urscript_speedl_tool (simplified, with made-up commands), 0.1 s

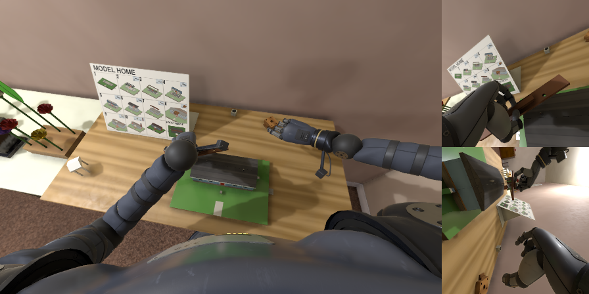R 226 526 381, -15 68 72, -96 -26 5, 46, tips 14 5 124, 15 88 126, 6 43 74, -10 40 66, -21 39 60. L -97 531 291, 1 100 3, 22 3 -97, 2, tips 18 -34 106, 19 -57 108, 6 -45 62, -10 -42 56, -22 -42 51. Base. Camera 1478, 0 86 51, 100 0 0

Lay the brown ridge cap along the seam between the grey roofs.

right: speedl(in_tool([0.000, 0.000, 0.000, 0.00, 0.00, 0.00]), a=5)
right: rq_move(134)
right: set_thumb([0.000, 0.000, 0.000])
right: set_index([0.000, 0.000, 0.000])
right: set_middle([0.000, 0.000, 0.000])
right: set_ring([0.000, 0.000, 0.000])
right: set_little([0.000, 0.000, 0.000])
left: speedl(in_tool([0.207, 0.078, 0.037, -0.06, 0.03, 0.73]), a=5)
left: rq_move(255)
left: set_thumb([0.000, 0.000, 0.000])
left: set_index([0.000, 0.000, 0.000])
left: set_middle([0.000, 0.000, 0.000])
left: set_ring([0.000, 0.000, 0.000])
left: set_little([0.000, 0.000, 0.000])
set_base([0.000, 0.000, 0.00])
